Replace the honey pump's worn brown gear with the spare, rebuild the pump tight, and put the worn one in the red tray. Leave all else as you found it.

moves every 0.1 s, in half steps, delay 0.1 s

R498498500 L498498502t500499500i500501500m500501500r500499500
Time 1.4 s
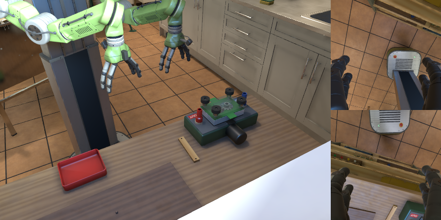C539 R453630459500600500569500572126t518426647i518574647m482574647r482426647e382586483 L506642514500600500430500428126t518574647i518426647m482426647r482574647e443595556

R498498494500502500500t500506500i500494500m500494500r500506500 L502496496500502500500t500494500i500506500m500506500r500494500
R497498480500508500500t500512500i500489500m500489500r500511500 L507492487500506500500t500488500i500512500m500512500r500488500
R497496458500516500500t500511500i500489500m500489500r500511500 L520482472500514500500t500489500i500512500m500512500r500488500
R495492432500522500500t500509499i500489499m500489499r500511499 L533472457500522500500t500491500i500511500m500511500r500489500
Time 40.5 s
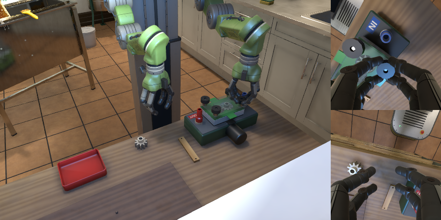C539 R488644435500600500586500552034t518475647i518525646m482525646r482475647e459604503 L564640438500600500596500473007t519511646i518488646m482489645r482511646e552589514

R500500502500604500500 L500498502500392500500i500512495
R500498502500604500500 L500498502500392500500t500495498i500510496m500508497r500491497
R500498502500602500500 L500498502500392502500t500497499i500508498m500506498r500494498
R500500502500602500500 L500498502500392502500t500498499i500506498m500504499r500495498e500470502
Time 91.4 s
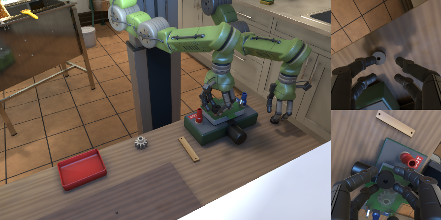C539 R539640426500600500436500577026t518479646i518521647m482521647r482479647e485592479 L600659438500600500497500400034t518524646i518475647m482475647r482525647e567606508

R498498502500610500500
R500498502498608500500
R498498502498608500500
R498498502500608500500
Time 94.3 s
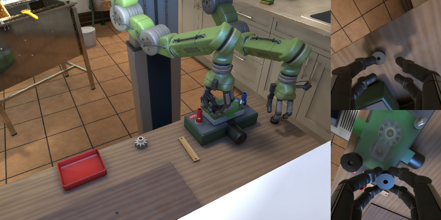C539 R539640426500600500594500466009t519487645i518512645m482512646r482487646e486597479 L600659438500600500497500400034t518524646i518475647m482475647r482525647e567606508

R498496502500390500500t500505498r500512495
R498496502500392500500m500490496
R498496502500392500500
R498496502500390500500
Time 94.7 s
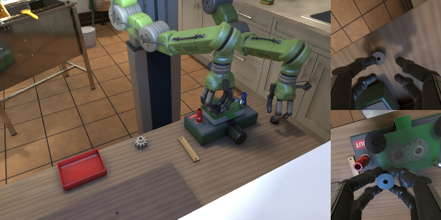C539 R539640426500600500589500545008t519487645i518511645m482512646r482487646e486594479 L600659438500600500497500400034t518524646i518475647m482475647r482525647e567606508

R498496502500390500500
R498496502500390502500
R498496502500392502500
R498496502500392500500
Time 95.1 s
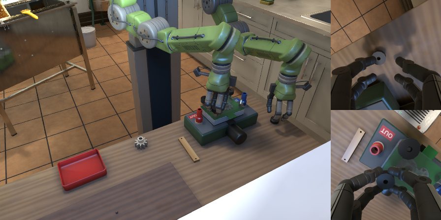C539 R539640426499600500527500596008t519488645i518511645m482512646r482487646e485590480 L600659438500600500497500400034t518524646i518475647m482475647r482525647e567606508

R498496500500390500500
R498496502500390500500
R500496502500392500500
R500496502500392500500
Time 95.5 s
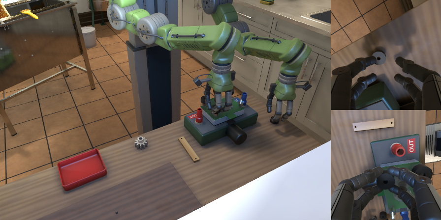C539 R539640426500600500449500586008t519488645i518512645m482512646r482487646e485586480 L600659438500600500497500400034t518524646i518475647m482475647r482525647e567606508

R498496502500390500500
R500496502500390500500
R500496502500392500500e502494498
R500496502500390500500
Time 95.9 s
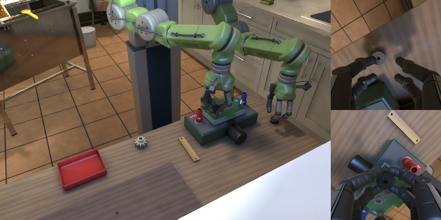C539 R539640426500600500402500522008t519488645i518512646m482512646r482488646e485584480 L600659438500600500497500400034t518524646i518475647m482475647r482525647e567607508

R498496502500390500500e502500498
R498496502500392500500e502506498
R500496502500392500500
R500496502500400500500t500502499i500495498m500495498r500506498e504496498
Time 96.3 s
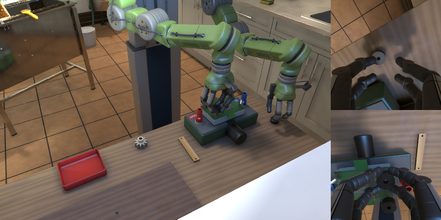C539 R539640426500600500417500444008t519488645i518512646m482512646r482488646e485584480 L600660438500600500497500400034t518524646i518475647m482475647r482525647e567608508

R498496502500418500500t500499500i500499500m500499500r500501500
R498496502500444500500i500501500m500501500r500499500e502498498 Le500486500
R500498502500474500500t500498500i500501500m500502500r500499500
Rt500498500i500502500m500502500r500498500
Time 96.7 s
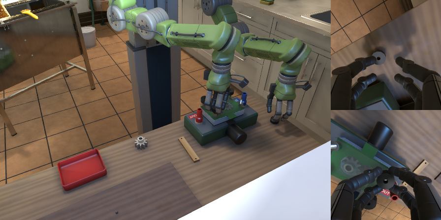C539 R539640426500600500457500410011t519487645i518514646m482513646r482486646e485583480 L600659438500600500497500400034t518524646i518475647m482475647r482525647e567606508

Rt500497500i500502499m500503499r500498499
Rt500496501i500506500m500507500r500494500
R498500502500510500500t500495501i500506500m500508500r500495500
R498500502500536500500
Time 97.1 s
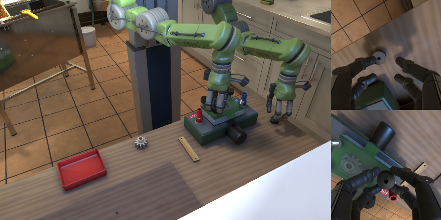C539 R540640426500600500457500410018t519483646i518517646m482518646r482482646e485583480 L600659438500600500497500400034t518524646i518475647m482475647r482525647e567606508

R496500502500564500500m500502501
R496498502500588500500
R498498502500604500500t500499500
R498498502498608500500
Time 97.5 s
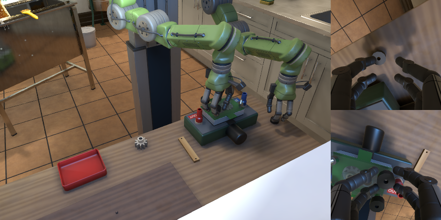C539 R539640426500600500417500444025t519480646i518521646m482522647r482480646e485586480 L600659438500600500497500400034t518524646i518475647m482475647r482525647e567606508

R498498502498610500500
R498498502500610498500
R498498502500610498500
R498500502500610500500
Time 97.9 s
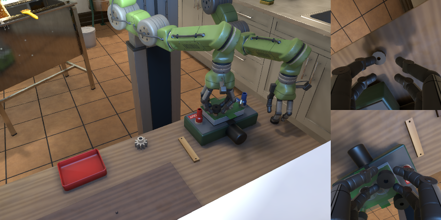C539 R539640426500600500403500523025t519479646i518521646m482521647r482480646e485591480 L600659438500600500497500400034t518524646i518475647m482475647r482525647e567606508

R498500502500608500500
R498498502500608500500
R498498500500610500500
R498498500500610500500
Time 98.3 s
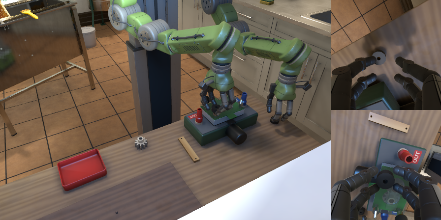C539 R539640426500600500450500587025t519479646i518521646m482521647r482480646e486595479 L600659438500600500497500400034t518524646i518475647m482475647r482525647e567606508

R498500502500610500500
R500498502498608500500
R498498502498608500500
R498498502500610500500
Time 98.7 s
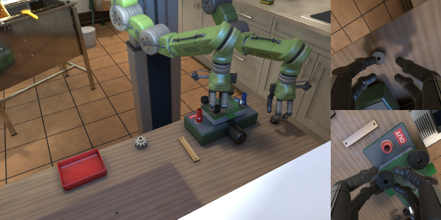C539 R539640426500600500529501596025t519479646i518521646m482521647r482480646e487599478 L600659438500600500497500400034t518524646i518475647m482475647r482525647e567606508

R498500502500610498500e504506494 Le502500498
R498498500500610498500
R498498502500608500500e502500496 Le502500496
R498498502500608500500e502496498 Le502502496
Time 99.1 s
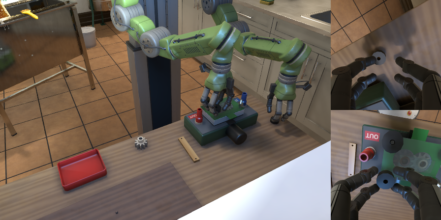C539 R539640426500600500590500543025t519479646i518521646m482521647r482480646e487600478 L600659438500600500497500400034t518524646i518475647m482475647r482525647e567606508

R498500502500610500500e502498498
R498498500500610500500
R498498500500610498500t500503500i500497500m500495499r500504500e502500498 Le502500498
R498500502498608498500t500504500i500496500m500494499
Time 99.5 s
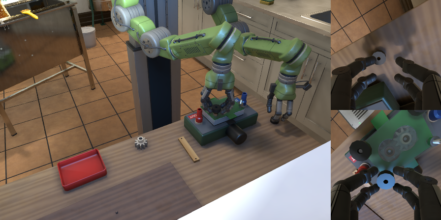C539 R540640426500600500593500464025t519479646i518521646m482521647r482480646e487600478 L600659438500600500497500400034t518524646i518475647m482475647r482525647e567607508

R498500502498602500500m500494500
R498498502500586500500t500504500i500496500m500495500r500504500
R498498502500562498500t500504500i500496500r500504500
R498498502500530500500t500501500i500499500m500499499r500501500
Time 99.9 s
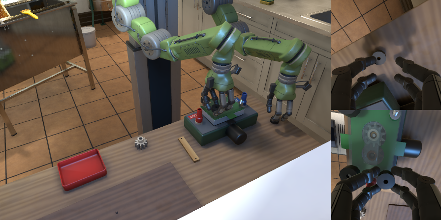C539 R539640426500600500548500413016t519484646i518516646m482515647r482484646e488603477 L600659438500600500497500400034t518524646i518475647m482475647r482525647e567607508

R498498502500508500500t500501499i500496498m500495498r500504498
Rt500504498i500492497m500490496r500508497
Rt500506498i500489496m500488496r500511496
Ri500492497m500491497r500509497
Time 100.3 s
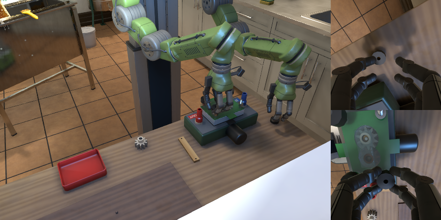C539 R539640426500600500541500409011t519487645i518514645m482512645r482486646e488603477 L600659438500600500497500400034t518524646i518475647m482475647r482525647e567607508

R498496502500498500500t499503499
R498496504500478500500
R498498504500452500500t500501499i500495498m500494498r500507497e496478502 Le502500496
R498498502500426500500
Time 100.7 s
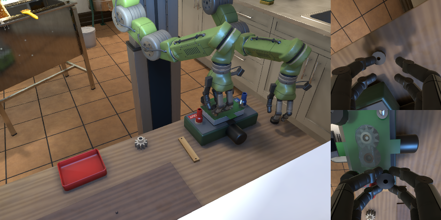C539 R539640426500600500551500414009t518488645i518513645m482511646r482487646e487601478 L600660438500600500497500400034t518524646i518475647m482475647r482525647e567607508

R498496502500406500500t500502499i500494498
R498496502500396500500t500503499i500492497m500492497r500509497
R498498502500394500500t499504499i500491497m500491496r500510496
R498498502500394500500i500490496m500490495e498476502 Le502500496
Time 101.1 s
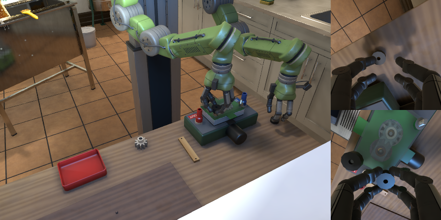C539 R539640426500600500595500468009t519488645i518513645m482511646r482486646e486598479 L600659438500600500497500400034t518524646i518475647m482475647r482525647e567607508

R498496502500394500500r500511495
R498496502500394500500t500504498m500491496
R498496502500394500500
R498496502500394502500r500511496
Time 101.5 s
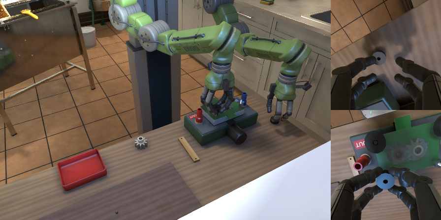C539 R540640426500600500589500545009t519488645i518513645m482510645r482487645e486593479 L600660438500600500497500400034t518524646i518475647m482475647r482525647e567608508

R498496502500394502500
R498496502500394500500
R498496502500394500500
R498496502500394500500
